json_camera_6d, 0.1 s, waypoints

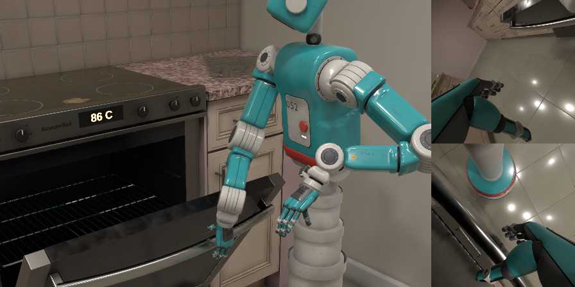R -2 251 1465, -55 33 77, 39 91 -11, 62, tips 10 -6 82, 14 68 83, 2 65 83, -8 67 81, -19 64 70. L 166 176 1211, 1 95 31, 87 -16 47, 63, tips 10 8 81, 14 -69 82, 3 -70 83, -8 -70 80, -19 -69 68. Camera 1314, -1 -95 -30
{"right": {"position": [-0.002, 0.251, 1.465], "rotation": [0.737, -0.242, 0.631, 0.393, 0.913, -0.110], "gripper": 0.062, "thumb": [0.010, -0.006, 0.082], "index": [0.014, 0.068, 0.083], "middle": [0.002, 0.065, 0.083], "ring": [-0.008, 0.067, 0.081], "little": [-0.019, 0.064, 0.070]}, "left": {"position": [0.166, 0.176, 1.211], "rotation": [-0.496, -0.262, 0.828, 0.868, -0.158, 0.470], "gripper": 0.063, "thumb": [0.010, 0.008, 0.081], "index": [0.014, -0.069, 0.082], "middle": [0.003, -0.070, 0.083], "ring": [-0.008, -0.070, 0.080], "little": [-0.019, -0.069, 0.068]}}

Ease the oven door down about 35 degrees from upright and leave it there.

{"right": {"position": [0.023, 0.211, 1.422], "rotation": [0.738, -0.241, 0.631, 0.394, 0.913, -0.111], "gripper": 0.063, "thumb": [0.010, -0.006, 0.082], "index": [0.014, 0.067, 0.083], "middle": [0.002, 0.068, 0.082], "ring": [-0.008, 0.068, 0.080], "little": [-0.018, 0.068, 0.068]}, "left": {"position": [0.166, 0.176, 1.211], "rotation": [-0.496, -0.261, 0.828, 0.868, -0.158, 0.470], "gripper": 0.063, "thumb": [0.010, 0.008, 0.081], "index": [0.014, -0.069, 0.082], "middle": [0.003, -0.070, 0.083], "ring": [-0.008, -0.070, 0.080], "little": [-0.019, -0.069, 0.068]}}
